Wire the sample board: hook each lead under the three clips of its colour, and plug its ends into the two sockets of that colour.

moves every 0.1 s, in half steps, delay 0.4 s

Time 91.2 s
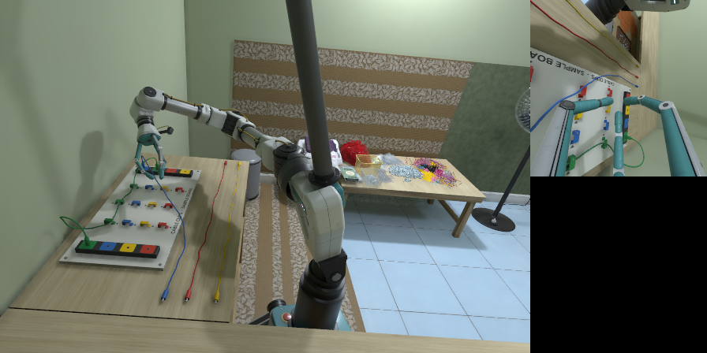C530 R420646492539558428466437430024t500482699i516509699m484509699e479623573

R558508354515432549500e406484396
R561510354515430549500e406480382
R561510354515430549500e408476370
R562510356513430550500e412472356
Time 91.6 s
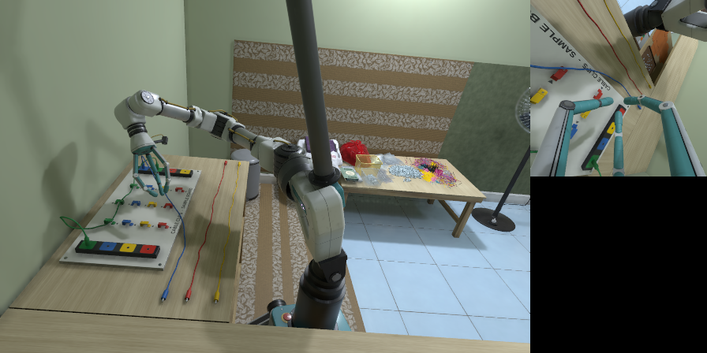C530 R428648470544575451514441421024t500482699i516509699m484509699e467621563

R562510356513430550500e420464345
R565512357513432550500e434442338
R566514359513432550500e448430333
R564530364514434547500e464420334
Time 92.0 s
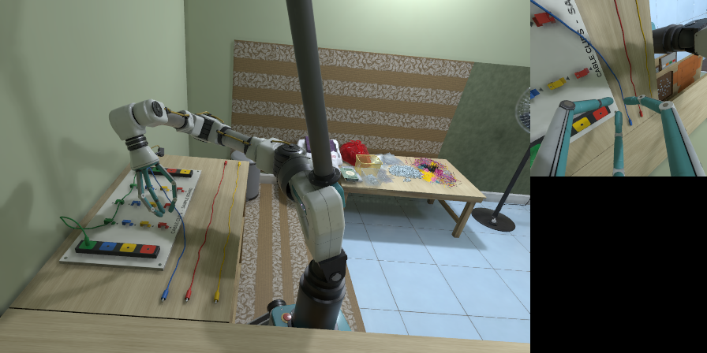C530 R437650447536590475558457431024t500482699i516509699m484509699e453618547

R558552379512440544500e475440341
R540572418509458529500
R523580458503476519500
R510562488499490507500
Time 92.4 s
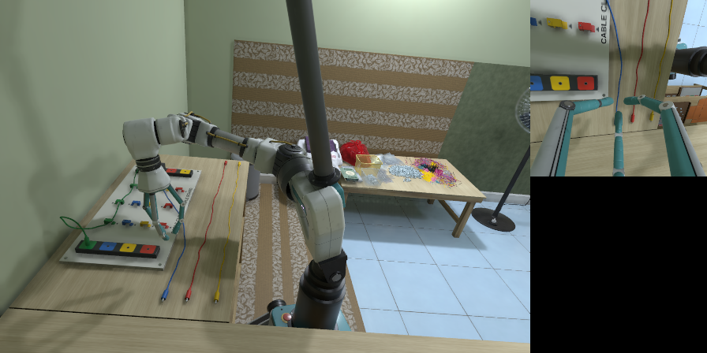C530 R446653425516598493589483458024t500482699i516509699m484509699e442610523

hold
R503514501
hold
hold
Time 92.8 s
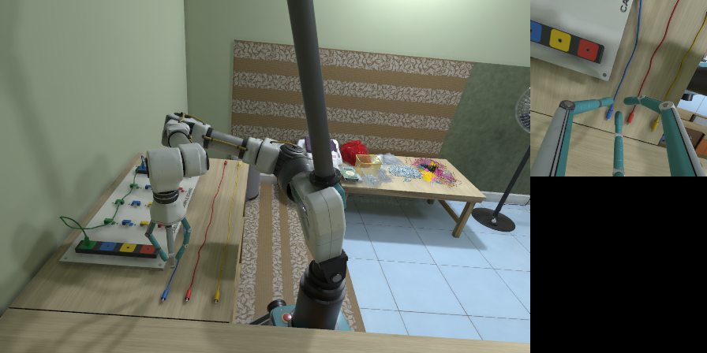C530 R451664412500600501598500479024t500482699i516509699m484509699e438605505

hold
R501512484
R500524466
R499538446
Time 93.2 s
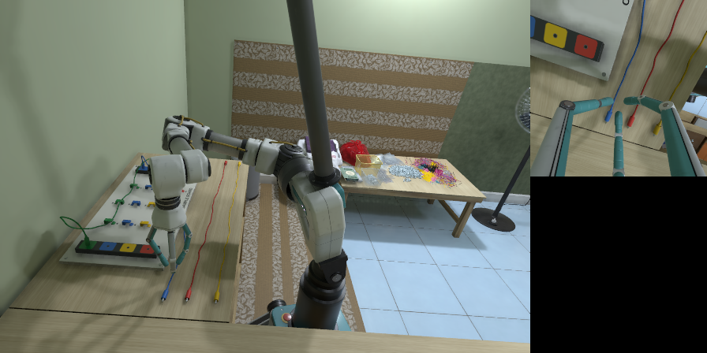C530 R451667412500600500598500480024t500482699i516509699m484509699e438607505

R498548440
R500550453
R501550472
R501540488
R502530499
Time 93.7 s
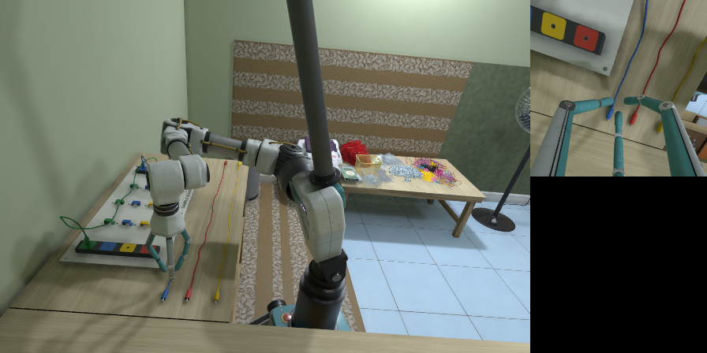C530 R451669407500600500598500480024t500482699i516509699m484509699e437609500

R501518502
hold
hold
Rt500503500i498499500m502499500
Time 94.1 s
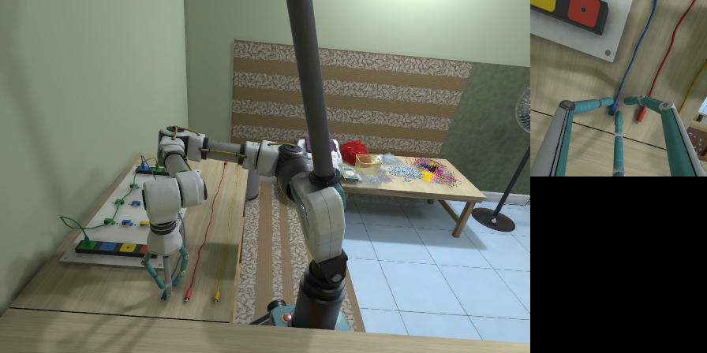C530 R451677401500600500598500480024t500482699i516509699m484509699e436613494

Rt500505500i496498500m504498500
hold
Rt500505500i496498500m504498500
Rt500501500i496498500m504497500
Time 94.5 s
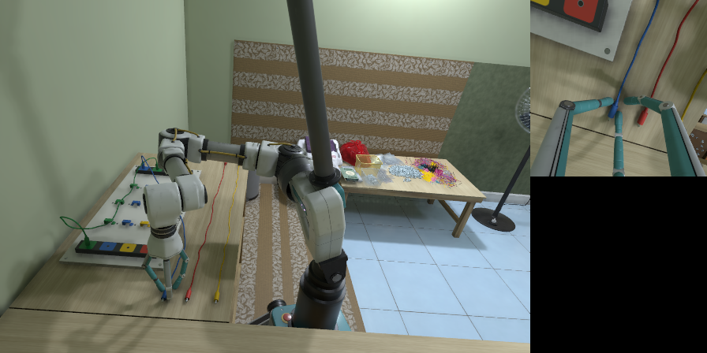C530 R451679401500600500598500480024t500482699i516509699m484509699e436614494

Rt500499500i496498500m500499500
Ri496498501
Ri496498501
Ri496497500
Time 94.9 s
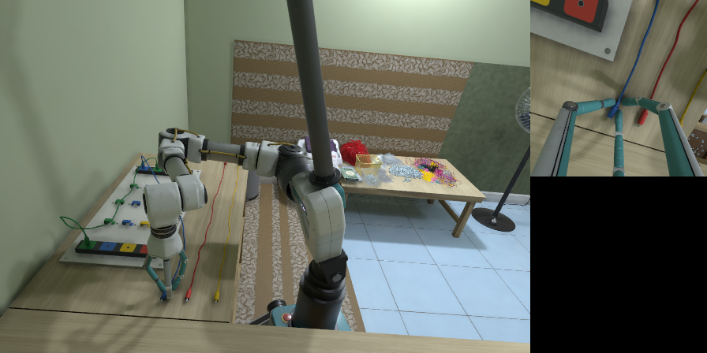C530 R450679401500600500598500480015t500486700i511507699m487508700e436614494

Ri495497500
Rt500503499i497498499m504498499
R501504502t500508498i493495497m509495497
Rt500512496i488493494m514492495
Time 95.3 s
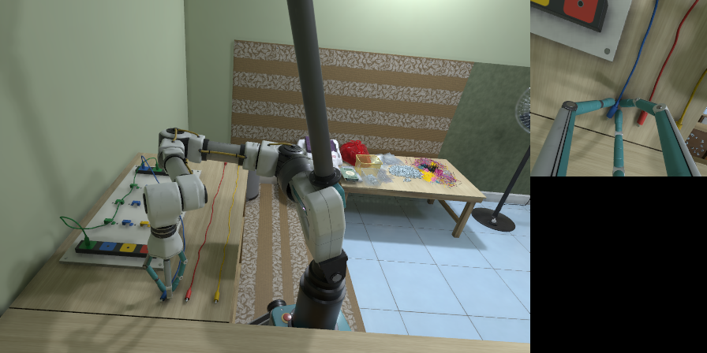C530 R451679401500600500598500480013t500485700i507505700m487507700e436614494

Rt500512496i488492494m512492495
hold
hold
R499472507496494505500e502478492
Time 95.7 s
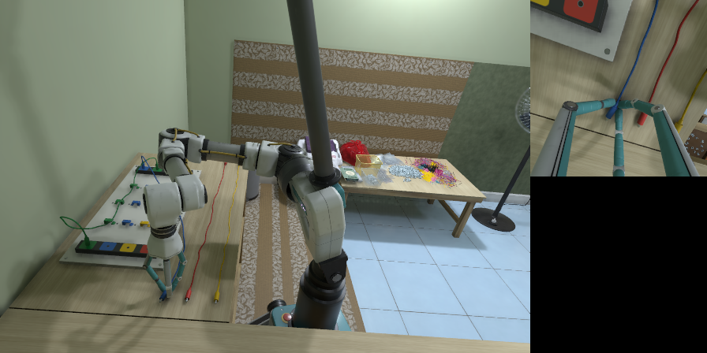C530 R450679401500600500598500480005t500487699i503503699m492506698e436614494

R497438511493484508500e505462504
R493392517488474516500e508442519
R492364523485466519500e511436528
R489346526482460521500t500509497i491493496m508494497e515430537
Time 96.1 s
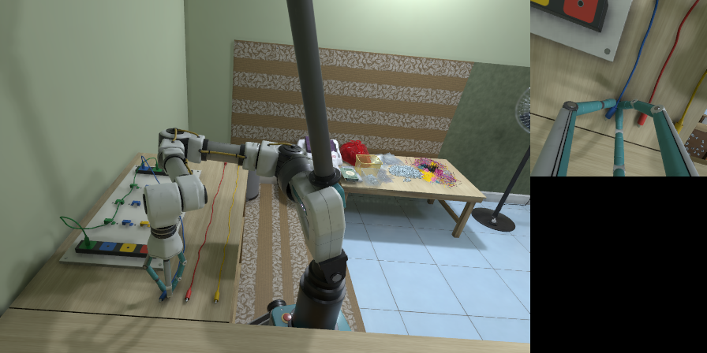C530 R450679401500600500598500480004t500488699i502502698m493505698e436614494

R490338528481458524500t500507498i493495497m506496498
R490334528481456524500
R490334528481456524500
R488334529481456524500
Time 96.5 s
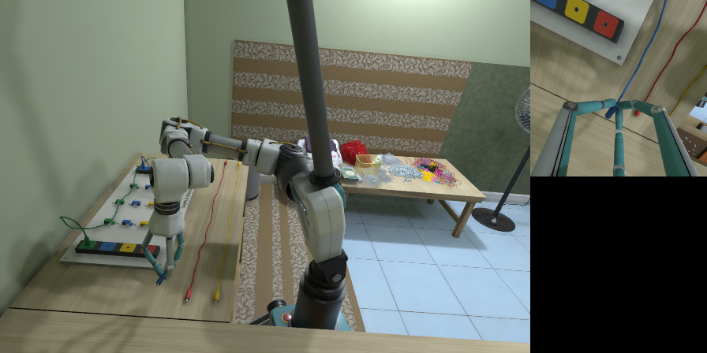C530 R449662403492599492600507494004t500488699i502503698m493505698e437607499

R488344529484458525500e521448527
R487400523497458533500
R488472516513460541500
R490556503530468548500e502472465
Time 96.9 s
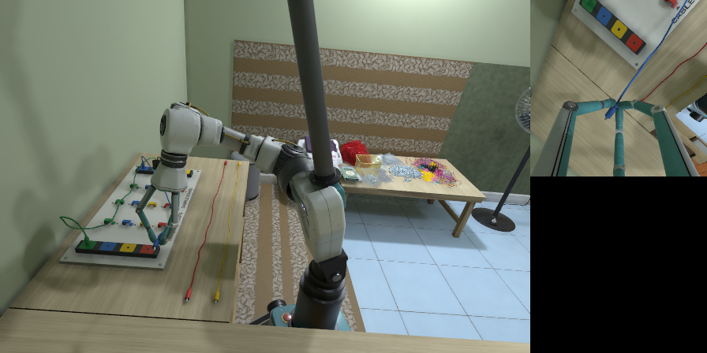C530 R446635406483596478596521516004t500488699i502503699m493506698e441597508

R491612496538476550500e498476445
R496626493538482546500e495482430
R497616495533486537500e494488429
R499578498521492523500e498486445
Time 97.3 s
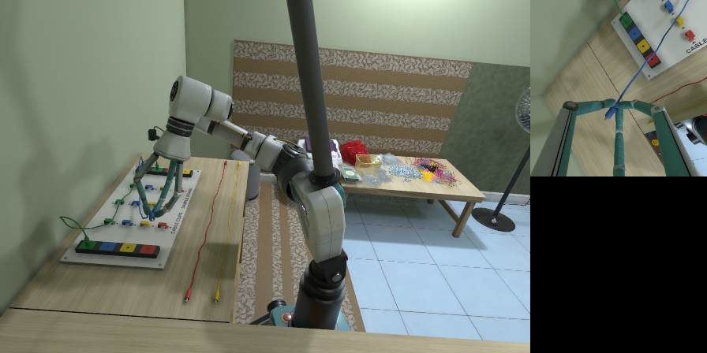C530 R443621408471592473585538538004t500488699i502503699m493506698e444590513

hold
R502516504
hold
hold
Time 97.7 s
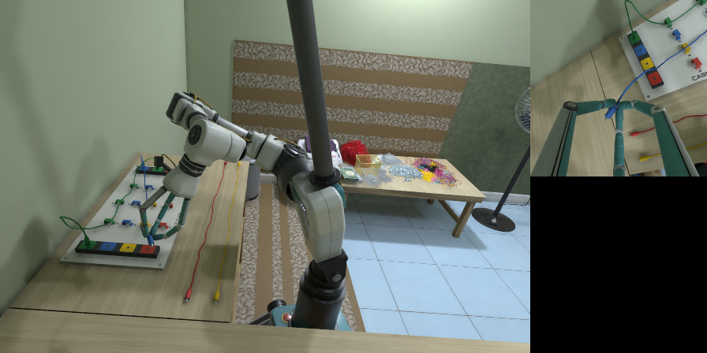C530 R440639408452587487569547555004t500488699i502503699m493506698e443587506

hold
R471502497496506502500
R439504487492514502500
R397508477486522503500
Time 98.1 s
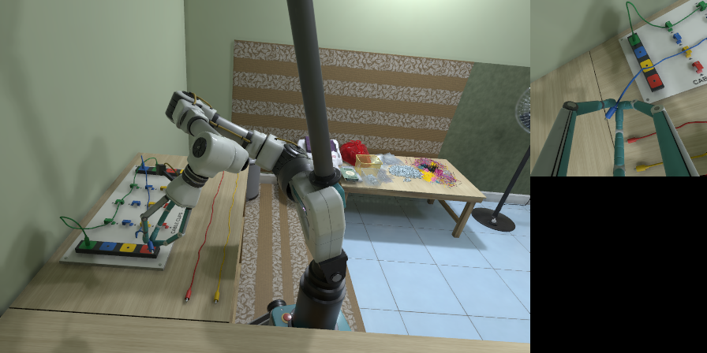C530 R440642408449585489567548556004t500488699i502503699m493506698e444586504

R369510470481528503500
R354514464480532504500
R351518462478532505500t500508498i492493496m507494497e484538461
R358528458479528507500t500510497i490493495m509493496e485538454
R368538457480524509500t500511497i489492495m510493496
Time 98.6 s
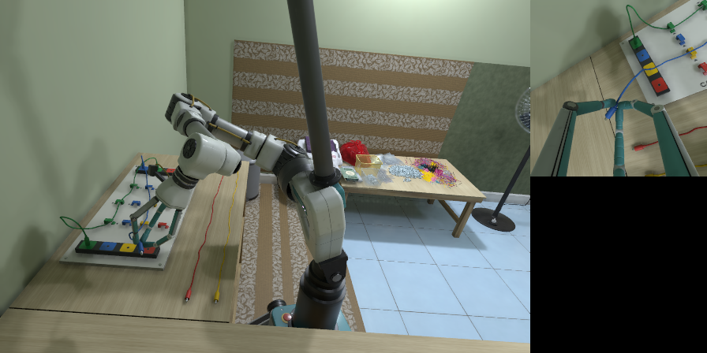C530 R432642406448585489570550551004t500488699i502503699m493506698e443589504

R385552454482520512500
R400566453484514513500
R416574452485510515500t500511496
R428572459490506515500
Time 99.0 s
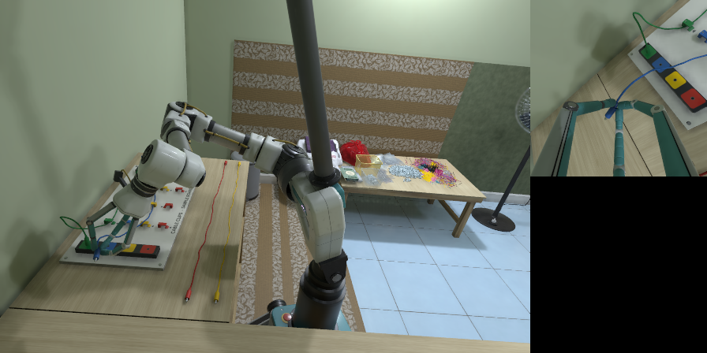C530 R408645399445583489577555532004t500488699i502503698m493506698e440595501

R456526489515498510500
R485474526541490505500
R508428554564484502500t500509497i491492495m508493496
R521414573578482497500t500507498i493494497m506495498
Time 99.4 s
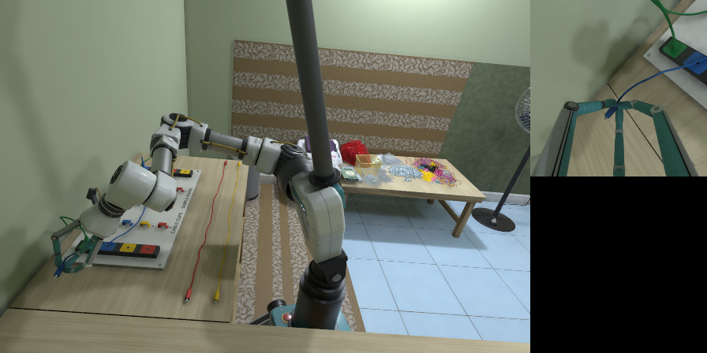C530 R390654391439579488576562519003t500488699i502503699m493506698e438603495

R522426576584482496500e532410433
R521442577587484497500e539410428
R519460574586484500500e550400424
R517476575587486502500
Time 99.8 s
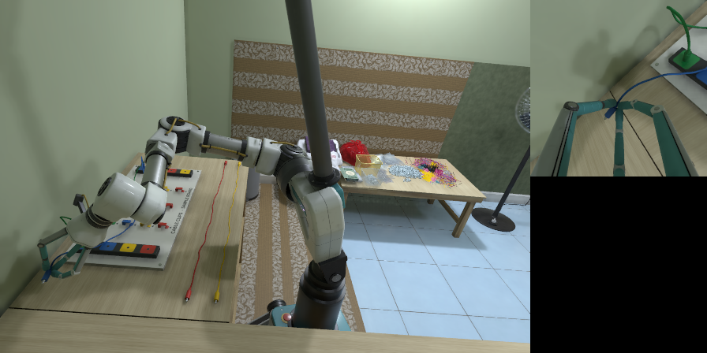C530 R384654393436577498573561532003t500488699i501503699m493506698e438600489

R519498587587492502500
R525524598585500502500e566424402
R533550609579512503500e557448398
R538564611567520507500t500509497i492493496m508494497e549472392
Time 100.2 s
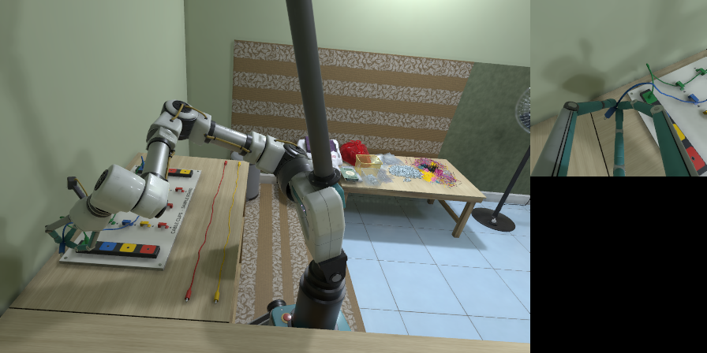C530 R388643407436572527568537563004t500488699i502503699m493506699e444585481

R533578591548522506500t500510497i490492495m509493496e526514405
R520582564531516504500t500508497i492493496m507494497e512530424
R513570536t500510497i490492495m509493496
R509558518t500508497i492493496m507494497
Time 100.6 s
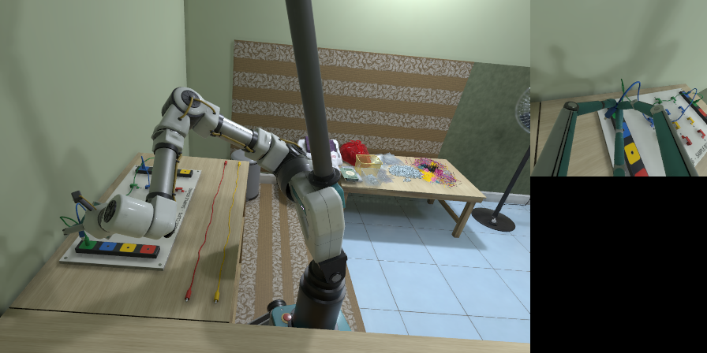C530 R391644423434551555566505575004t500488699i502503699m493506699e452573470

R505544509
hold
R501510502t500508498
hold
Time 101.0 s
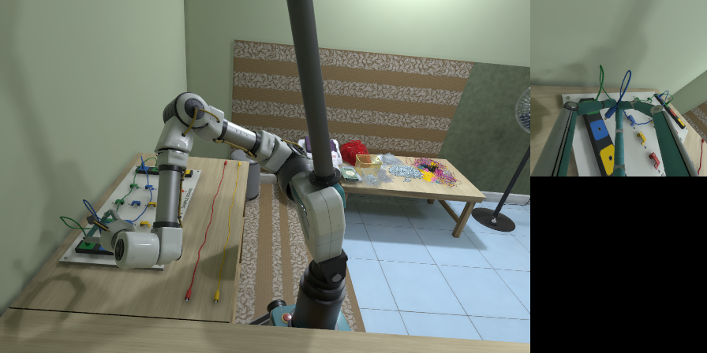C530 R395655436439534571573491568004t500488699i502503699m493506699e455574460

hold
hold
R504512500
R508522498
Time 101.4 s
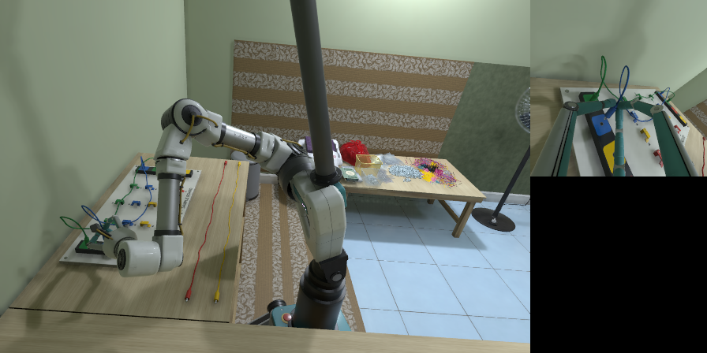C530 R396660436439534572574490567004t500488699i502503699m493506699e454578458

R505526502
R502524508
R502516508
R504512503
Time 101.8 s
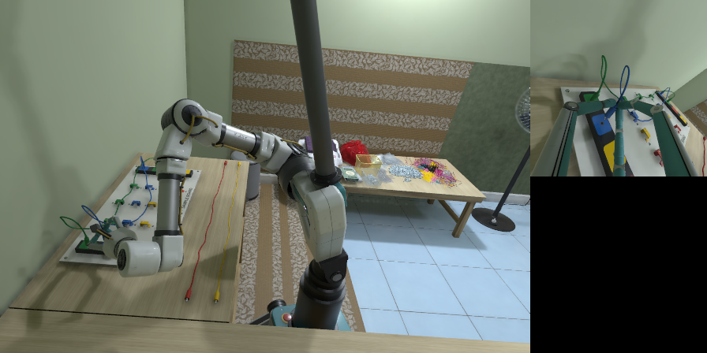C530 R396661436439534572574490567004t500488699i502503699m493506699e454578458

R507508496
R509508491
R510510490t500510496i490492495m508493496
R512512489t500512496i488492494m510493495
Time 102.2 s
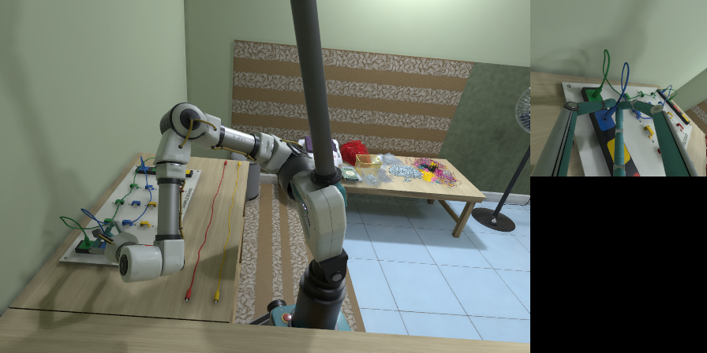C530 R396664436439534572574490567004t500488699i502503699m493506699e453580457

R512514493i487491494m510492495
R510518497
hold
hold
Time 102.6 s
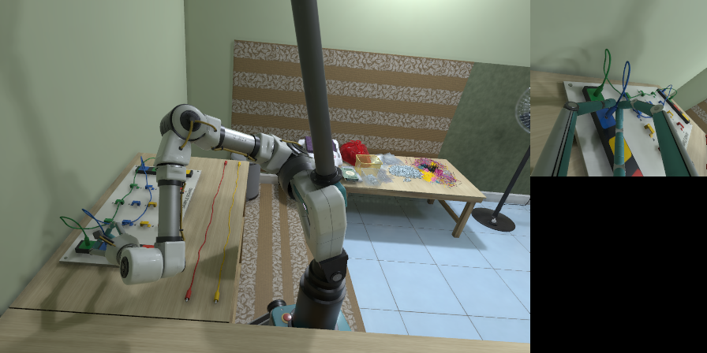C530 R397665435439534572574490567004t500488699i502503699m494505698e453581456

hold
hold
R501502502
R501498502
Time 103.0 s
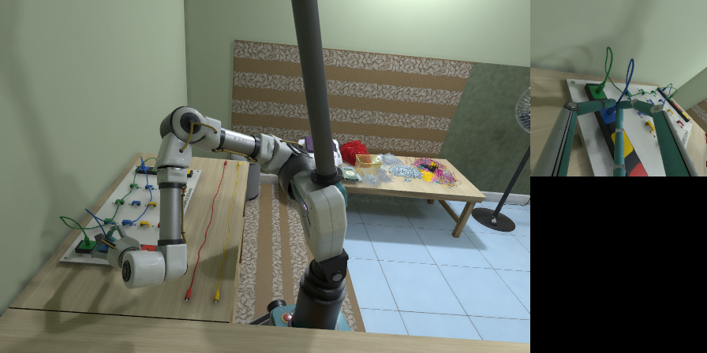C530 R398666434439533572574491567003t500488699i502503699m494505698e453582455

Rt500508497i493495496m506495497
Rt500502499i503500499m498499500
Rt500497500i510504500m494502501
Rt500497500i512505501m494502501
Rt500497500i511505501m494502501
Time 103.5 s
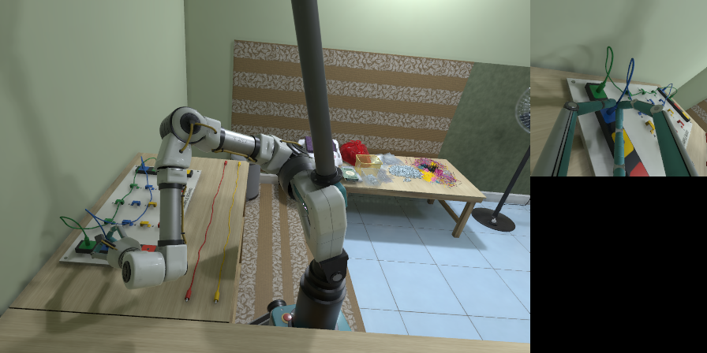C530 R398666434439534572574490567003t500488699i502503699m494505698e453582455

R504498500i504502501m497501501
R517486482i500500501
R533468464t500501500i498499500
R543430452m501500500e535472459
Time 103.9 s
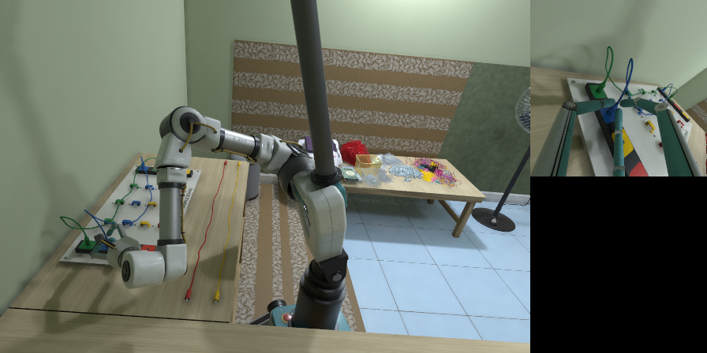C530 R398666434439534572574490567014t500485699i510506699m489507699e453582455

R542394455500502500500e544450472
R536364470495506503500t500502499i495497498m505497498e554428483
R530358489488514502500t500501500i499500500m501499500e561418490
R523388517474532507500t500503500i496498499m505497499e548432504
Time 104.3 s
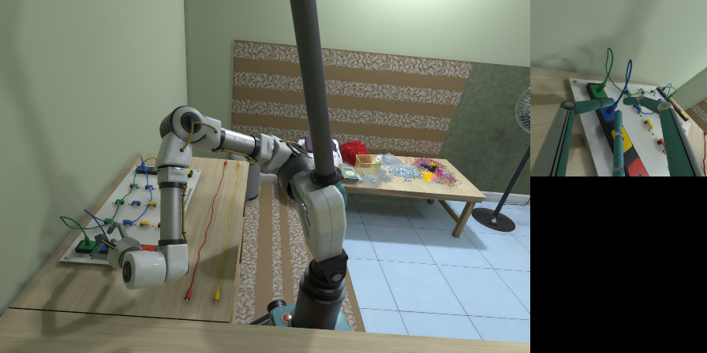C530 R400664431439534572573490567019t500484699i514508700m486508700e454581453

R519430540462548509500t500506498i492495497m508495497e523456522
R515468558452558512500t500499501i502501501m498501501e500476538
R511490567448562512500t500497501e486486550
R513496572446564513500m494504502e485484565
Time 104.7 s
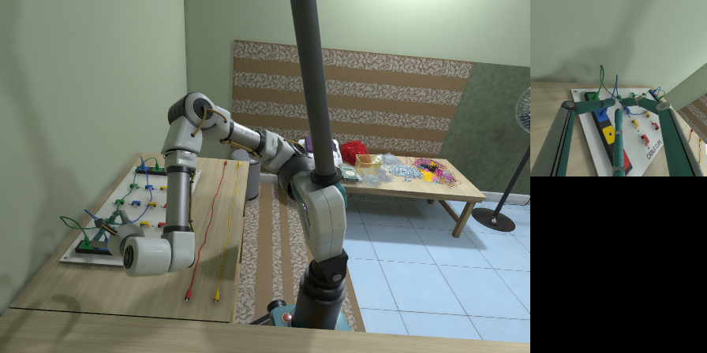C530 R406645425441535572575492565013t500486699i511506698m489506699e462569453

R514498574444566514500e486482575
R514500574444566514500e491478586
R515502576445566511500e491482598
R515502576445566511500e488490615
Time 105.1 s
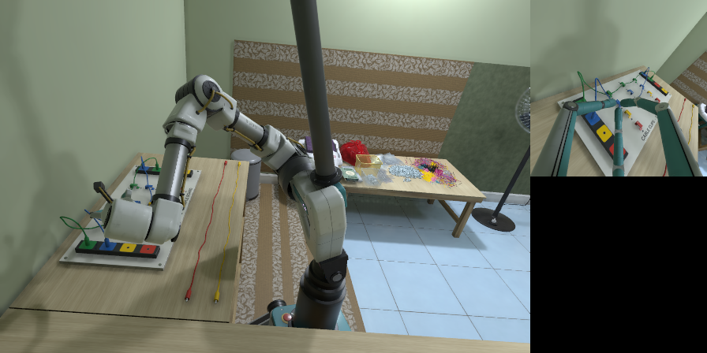C530 R410637432460551576591510541012t500487699i511506699m489506699e464562461

R516502577445566511500e495492627
R517502579446566513500e506492635
R519502578446564513500e507506650
R521506582446564513500e504532670
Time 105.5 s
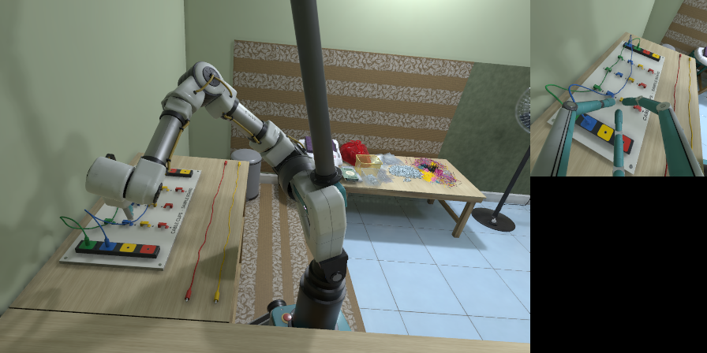C530 R414638443482571568597524501016t500486699i512507700m488507699e462557478

R523514585445564511500e504562688
R526536600445564511500e509598706
R529556607448562512500e526618708
R529564602454556511500e539622685
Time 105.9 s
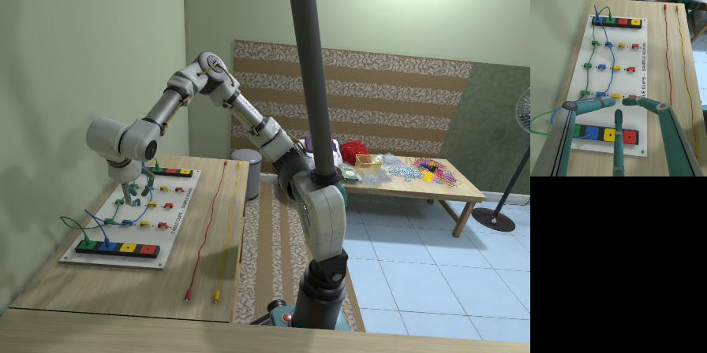C530 R417640454497589546588524459016t500486699i512507700m488507699e463555503

R528562587464546508500e540614644
R520546555475528504500
R511526530488514502500
hold
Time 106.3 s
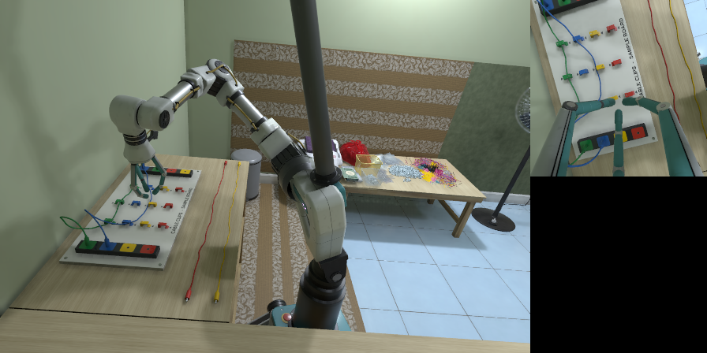C530 R421645467502598517566512426016t500486699i513507700m488507699e465569538

hold
hold
hold
hold
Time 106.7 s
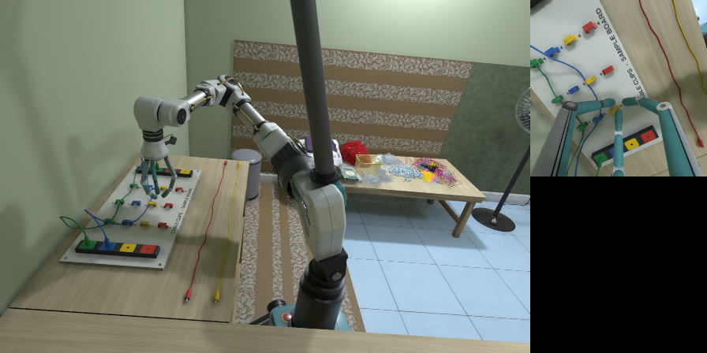C530 R424653477500600500549500413016t500486699i513507700m488507699e472584558

hold
R500500504
hold
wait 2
R492512520505514504500t500499500i501500500m499501500
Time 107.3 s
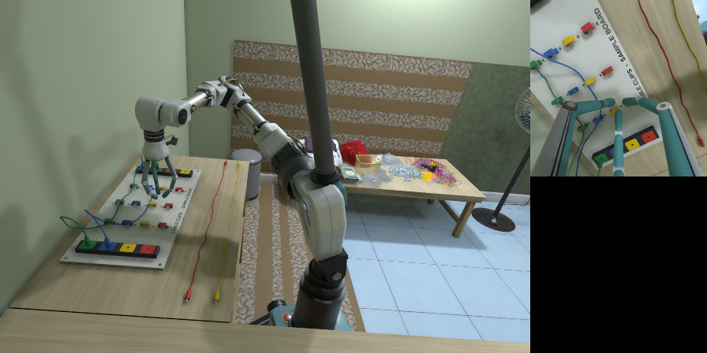C530 R425653477500600500549500413016t500486699i513507700m488507699e472585559

R484522538509526509500
R470536559516542512500
R461544572519554515500
R455550582521562518500
R453552586522566520500
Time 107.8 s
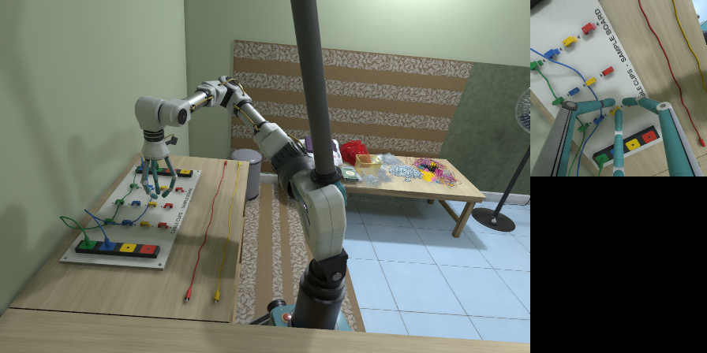C530 R424653478500600500547501412016t500486699i513507700m487507699e472585559

R453552586522566520500
R455552581521562518500e478520489
R465552566518546513500e479520491
R476552549512530510500
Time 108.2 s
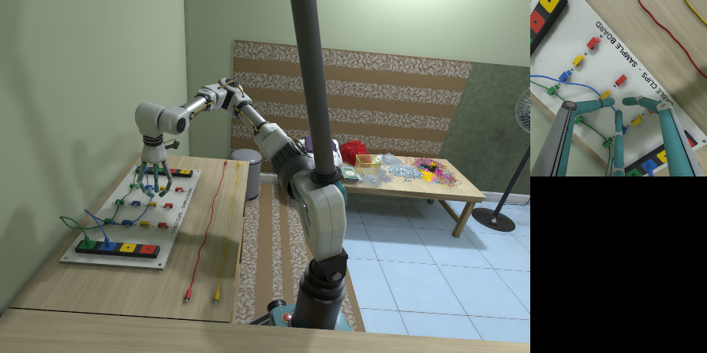C530 R418659489494599511522512403018t500485699i513507700m487508700e473588561

R486548533
R493542522t500502500i497499500m502498500
R498530513t500505500i495497500m504497500
Rm504497500
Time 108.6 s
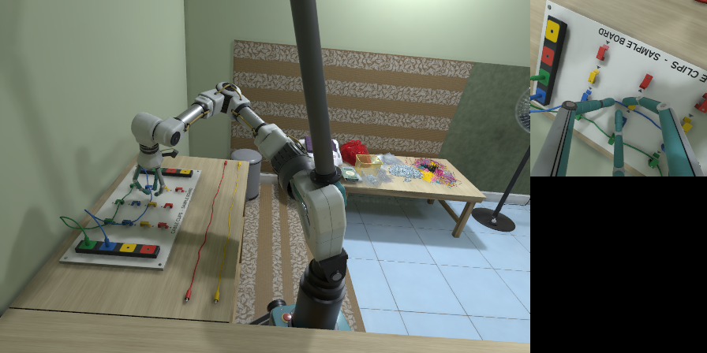C530 R410668502491596525487524404018t500485699i513507700m487508700e471592561

Rt500505500i495497500m505498500
Rt500505500i495497500m505498500
Rt500505500i495497500m505498500
Rt500506500i494497500m505497500
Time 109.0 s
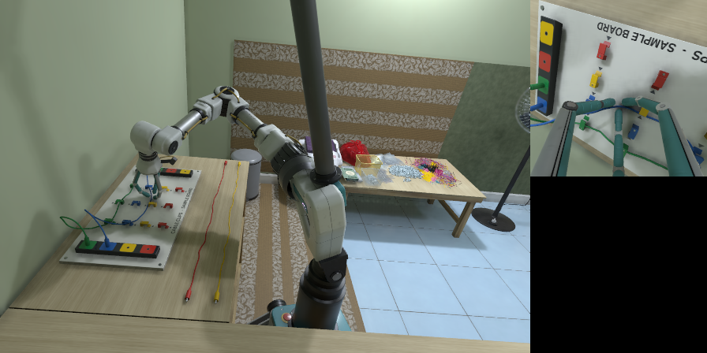C530 R408674507490595528480526406013t500487699i511506700m488506700e470595562

Rt500506500i493496499m506496499
Rt500507499i492496498m507495498
Rt500505499i495497498m505497498
Rt500508496i489494495m511494495
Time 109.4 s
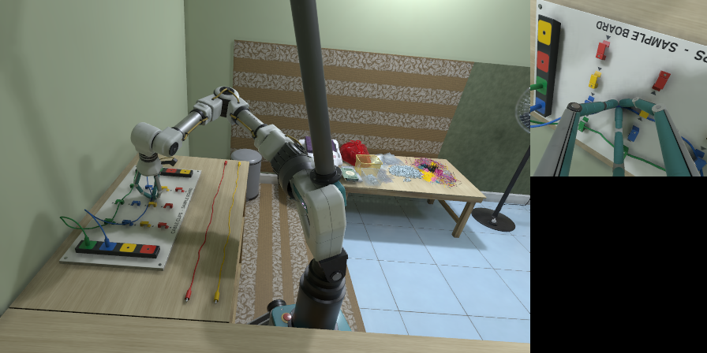C530 R408675507490595528480526406005t500492700i507504701m492505700e470595562

Rt500512495i484491493m516490493
Ri484491493
hold
hold
hold
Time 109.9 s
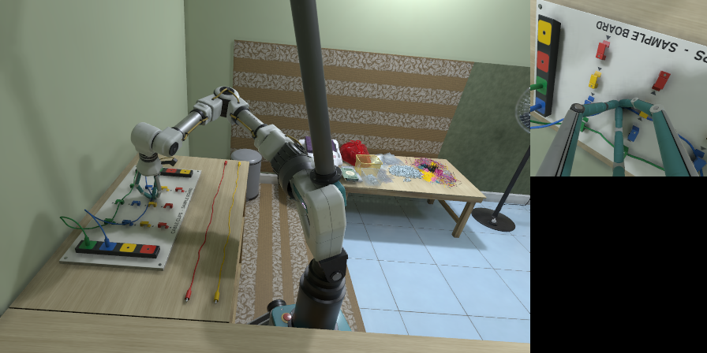C530 R408675507490595528480526406001t500495700i506503701m492505701e471595562

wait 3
R496480502500502500500
R490462503497506499500
R476460506491516500500
R462474509484526499500
R450488513479534500500
R447496515477538499500
R445500516477538499500e484496483
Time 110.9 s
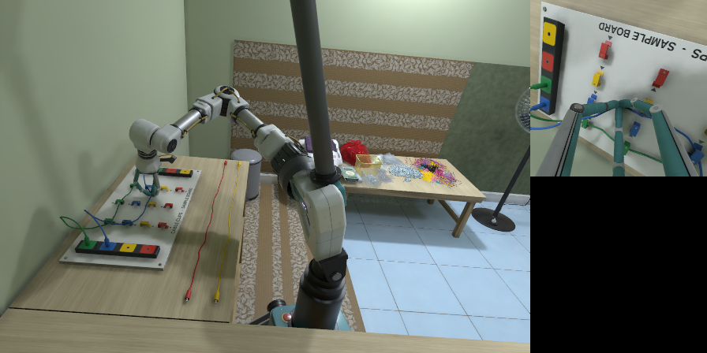C530 R407671507491596528478525406000t500495700i505503701m493505701e471595562

R445500516477538499500e483494482
R444500514477538499500
R447502515477538499500
R453510514479534500500
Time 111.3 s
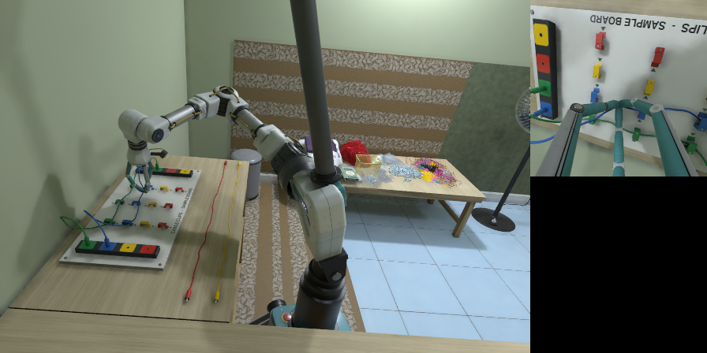C530 R400669508496598518461515409000t500495700i505503701m493505701e470595561

R468522512482528500500
R489534508489518501500
R510540506
R531532504498496501500
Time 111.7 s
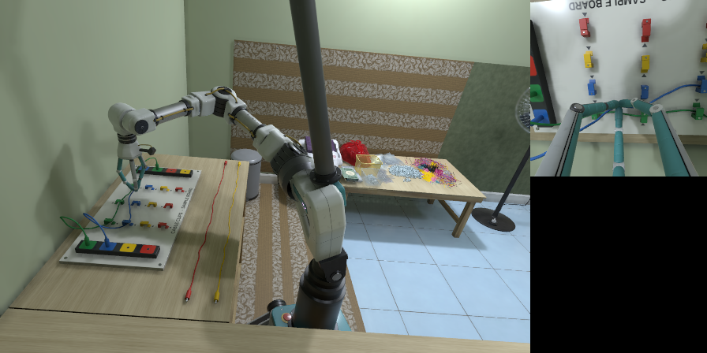C530 R391669509500600506443505418000t500495700i505503701m493505701e468595559

R547518502498486501500
R560508502500478500500e526506527
R566504501500474500500e528506528
R568502500500474500500e529506525
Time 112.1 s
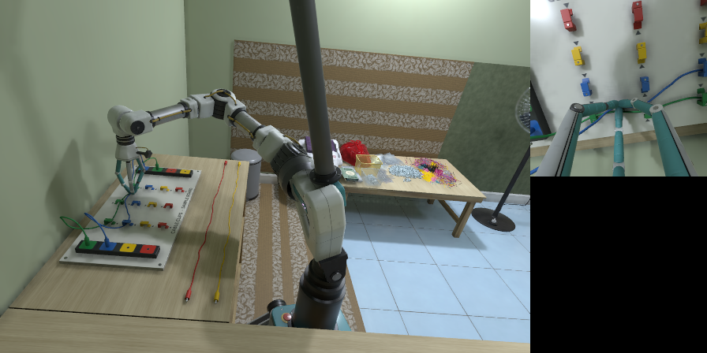C530 R389674509500600500435500424000t500495700i505503701m493505701e468597560

R564502500500476500500m515491494e527506522
R546502501499482498500t500506497i490495495m510493495
R526502502t500498498i500500497m502498497
Rt500492499i507504498m496502498
